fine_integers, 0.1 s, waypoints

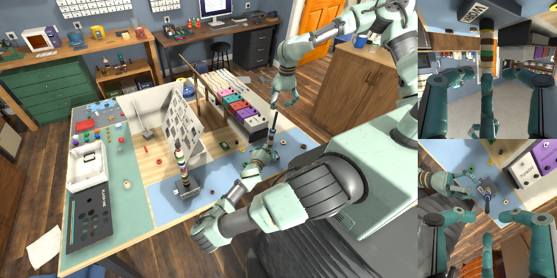R 460 -51 345, 0 0 -100, 35 -94 0, 43, tips 0 -30 132, 26 15 133, -26 15 133. L 425 1 141, 57 -80 -17, 65 57 -49, 45, tips 0 37 139, 29 -16 142, 19 10 122. Base. Camera -75 504 857, 66 -27 -70, -42 -91 -5
45962,-5054,34545,-30890,-5511,22,4324,0,-2981,13238,2556,1474,13269,-2559,1477,13263,42493,71,14128,3945,18312,-10567,4493,0,3728,13936,2851,-1640,14170,1865,1013,12158,0,0,0

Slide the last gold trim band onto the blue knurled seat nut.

46008,-5124,34534,-30866,-5670,18,4440,0,-2974,13238,2646,1443,13265,-2571,1474,13255,42506,32,14074,3916,18343,-10539,11165,0,6710,14660,5980,-3459,14663,-5614,-3185,14732,31,-25,3
